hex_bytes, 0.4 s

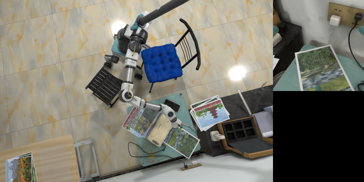R 394 1660 -40, 54 54 -65, -84 42 -34, 175, tips 0 -96 200, 84 48 200, -84 49 199. Base. Camera 1866, -1 98 21, 100 1 0

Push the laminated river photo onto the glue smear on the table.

7F67F67FD800800800000800800800800800800800800800800800800
